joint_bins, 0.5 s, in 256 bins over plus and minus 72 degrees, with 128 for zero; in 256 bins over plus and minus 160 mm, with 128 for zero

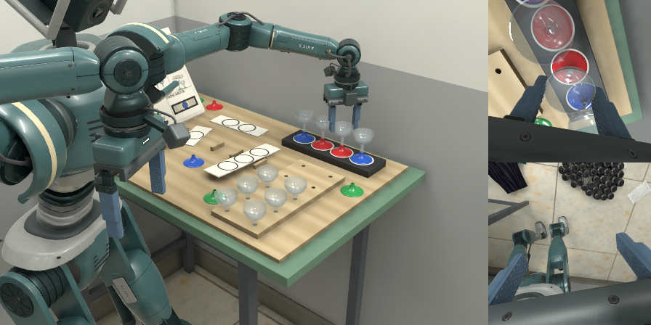R joints -10 126 36 122 -49 88 -134, 319 -267 357, 0 0 -100, 0 -100 0, 110. L joints 91 75 -103 63 -84 79 -70, 432 608 117, 0 0 -100, 84 54 0, 55. Torso joints 444. Base. Camera 719 -872 807, -32 82 -48, 93 36 -1

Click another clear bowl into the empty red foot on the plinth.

127 129 129 127 128 127 128 255 124 126 127 125 130 124 126 102 128 128 128 128
